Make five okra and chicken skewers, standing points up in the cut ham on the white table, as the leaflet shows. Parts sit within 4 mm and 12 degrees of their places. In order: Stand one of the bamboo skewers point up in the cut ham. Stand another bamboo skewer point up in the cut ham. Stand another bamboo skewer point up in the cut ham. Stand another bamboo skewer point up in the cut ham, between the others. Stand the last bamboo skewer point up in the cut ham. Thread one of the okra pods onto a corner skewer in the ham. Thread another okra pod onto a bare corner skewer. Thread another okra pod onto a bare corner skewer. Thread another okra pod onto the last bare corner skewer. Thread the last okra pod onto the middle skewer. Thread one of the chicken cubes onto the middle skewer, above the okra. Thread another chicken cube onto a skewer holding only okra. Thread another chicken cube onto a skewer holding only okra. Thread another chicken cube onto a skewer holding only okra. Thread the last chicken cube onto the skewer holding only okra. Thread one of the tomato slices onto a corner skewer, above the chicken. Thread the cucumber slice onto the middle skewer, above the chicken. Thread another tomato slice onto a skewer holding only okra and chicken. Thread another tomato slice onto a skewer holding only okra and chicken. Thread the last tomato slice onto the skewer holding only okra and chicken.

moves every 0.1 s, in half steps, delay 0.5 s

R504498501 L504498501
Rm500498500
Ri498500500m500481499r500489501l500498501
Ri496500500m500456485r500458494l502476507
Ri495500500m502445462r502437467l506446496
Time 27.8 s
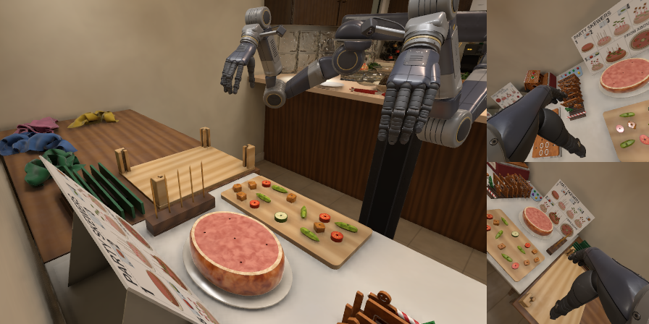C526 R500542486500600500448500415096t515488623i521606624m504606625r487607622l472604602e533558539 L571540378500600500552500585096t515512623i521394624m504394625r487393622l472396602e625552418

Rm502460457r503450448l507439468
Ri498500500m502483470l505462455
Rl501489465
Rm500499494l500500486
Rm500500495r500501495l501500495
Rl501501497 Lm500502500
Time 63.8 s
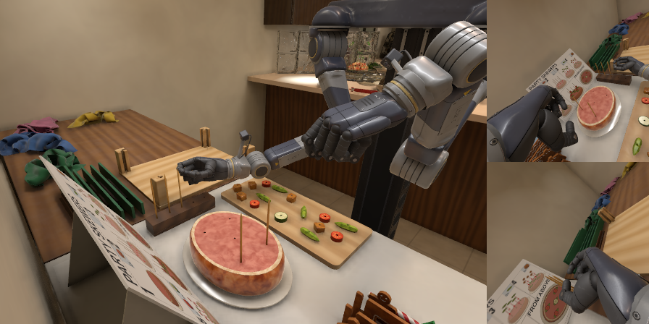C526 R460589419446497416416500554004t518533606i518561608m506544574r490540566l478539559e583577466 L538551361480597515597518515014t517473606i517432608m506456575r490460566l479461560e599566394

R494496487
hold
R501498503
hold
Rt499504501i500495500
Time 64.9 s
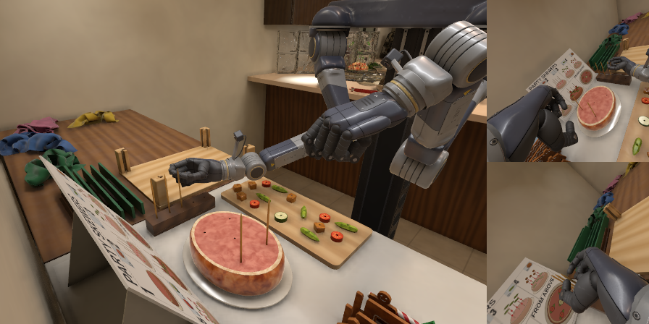C526 R456587412446497416416500554001t517535607i518559608m506544574r490540566l478539559e579574460 L538551361480597515597517515014t517473606i517432608m506456575r490460566l479461560e599566394

Rt500499500
Rt500501498i501497498r500500499
Rt500504497i501494496m500500497r500500497l501500497
Ri501495497
Rm500500497r500500497
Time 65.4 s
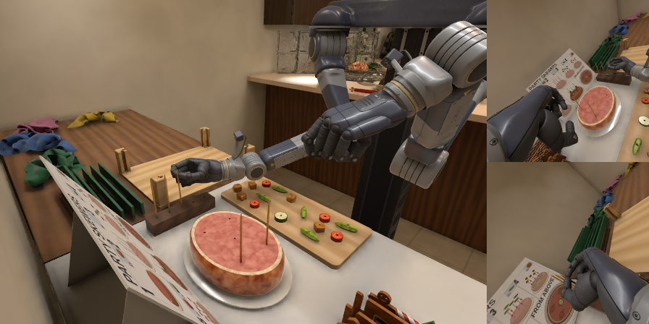C526 R456587412446497416416500554000t518538606i519552608m507544574r490540566l478539559e579574460 L538551361480597515597517515014t517473606i517432608m506456575r490460566l479461560e599566394

Rt501505498m500500497r500500497l501500498
Rm500500497l501500498
Ri501495497m500500497r500500497l500500498
R501498503499500502500m500500497l500500498
R502494505496500505500m500500497r500501497l500500498
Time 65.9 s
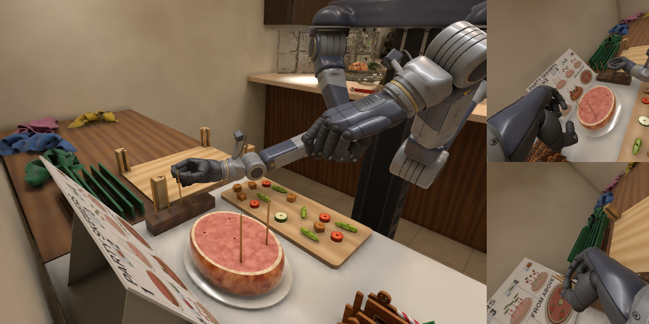C526 R456587412446497416416500554000t517538606i519552608m507544572r490540564l479539557e579574460 L538551361480597515597517515014t517473606i517432608m506456575r490460566l479461560e599566394

R503490508491500507500
R502486505486500508500m500500497r500501498l500501498
R501482503484500509500
R501478503484500509500
R502472501486498510500m500501499r500501499l500501499e492504503
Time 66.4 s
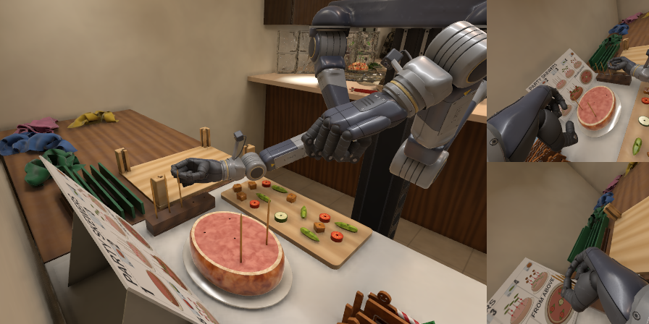C526 R456587412447496416416500554000t518538606i519552608m507544567r490540560l479539554e579574460 L538551361480597515597517515014t517473606i517432608m506456575r490460566l479461560e599566394

R508456490492488505500
R516444476499476502500
R530446449502462501500r499502499l500501500
R544460429503454499500e464536572
R550476418503450497500e454524553
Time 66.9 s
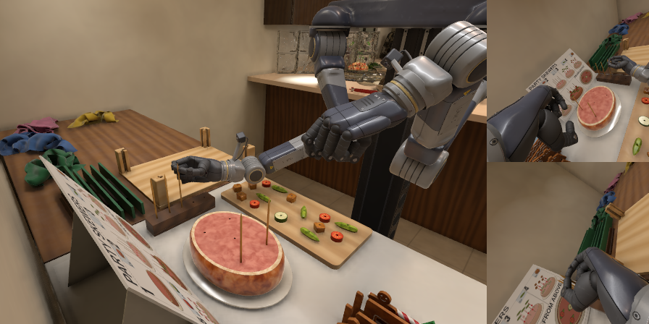C526 R457583413447482417416500554000t518538606i519552608m507544563r490541557l478540552e577574459 L538551361480597515597517515014t517473606i517432608m506456575r490460566l479461560e599566394

R551486415503448499500e449512528
R549496416504450500500
R547500421504454500500
R536502439504464501500
R524502458502474501500
